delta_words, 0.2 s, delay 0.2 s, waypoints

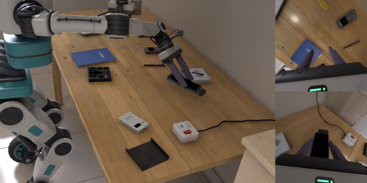R 266 715 1177, 57 72 -40, -49 -10 -87, 71. L -45 680 1569, -1 100 0, 97 1 -25, 68. Base. Camera 817, 4 55 83, 100 -7 0

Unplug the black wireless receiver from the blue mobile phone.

R left 88 up 32 away 63 tipaway 5 ccw 37 tipleft 21 close 8 L right 15 down 4 near 39 ccw 2 B500500500
